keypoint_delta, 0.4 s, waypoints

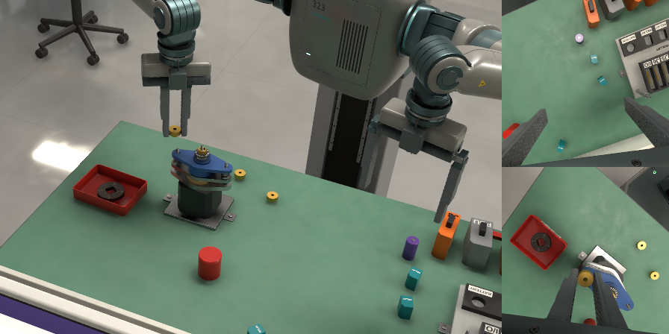R -88 865 1212, 0 100 1, 98 0 18, 25. L 319 786 945, 0 100 0, 83 0 -56, 128. Camera 1051, 5 62 79, 100 -8 0

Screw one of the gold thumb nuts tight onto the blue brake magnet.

R508518492509501493491501500 L498499501502500500502501500
